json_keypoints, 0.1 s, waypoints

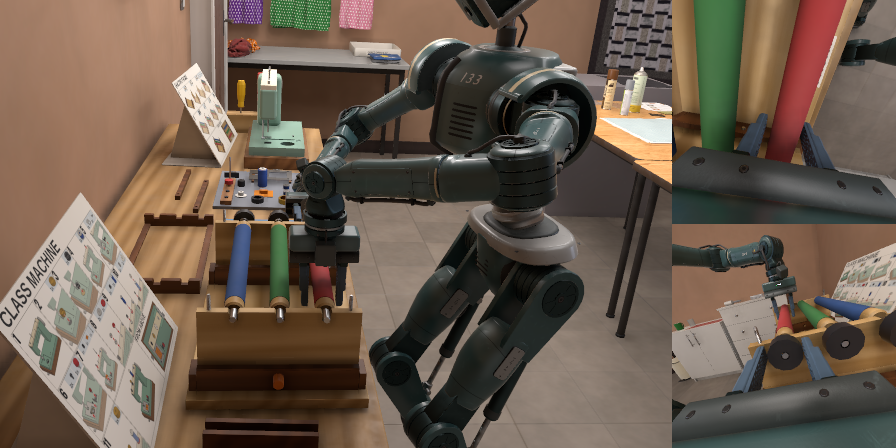R 397 -19 142, 16 99 1, 99 -16 0, 49. L 448 277 126, -1 0 -100, -99 16 1, 46. Base. Camera 700 1243 651, -25 -90 -37, -97 25 5
{"right": {"points": [377.0, -137.7, 141.7, 362.5, -13.7, 142.5, 430.5, -24.9, 142.2]}, "left": {"points": [449.2, 277.0, 245.5, 415.2, 282.4, 125.9, 480.4, 271.7, 125.2]}, "base": [0.0, 0.0, 0.000]}

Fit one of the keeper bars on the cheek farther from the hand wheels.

{"right": {"points": [375.5, -148.9, 142.3, 361.3, -24.8, 142.2, 429.2, -36.2, 142.5]}, "left": {"points": [448.1, 276.2, 258.0, 415.3, 282.4, 138.1, 480.4, 271.7, 137.9]}, "base": [-0.1, 0.0, 0.000]}
